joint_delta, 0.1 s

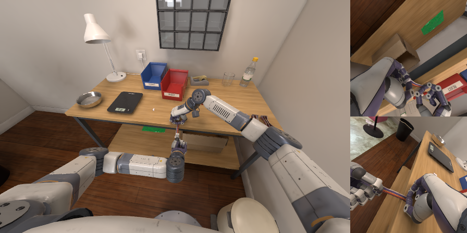R joints 66 13 -69 71 88 -67 -39, 565 63 736, -4 1 -100, 3 100 1, 0, tips 17 41 105, 20 50 106, 6 45 63, -10 43 56, -22 42 51. L joints 41 26 -88 117 -22 -90 -92, 503 51 727, 98 0 19, -19 0 98, 0, tips 18 -37 106, 20 -50 107, 6 -44 67, -9 -40 59, -21 -40 54. Torso joints 535. Head 8 46. Camera 126 11 1248, 69 10 -71, 15 -99 0

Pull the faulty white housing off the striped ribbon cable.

R492496496485500502487501t504522485i504480485m500499501r500500500l500500500 L486497465444379531558500t501488494i502511492m500500497r500499498l500499499
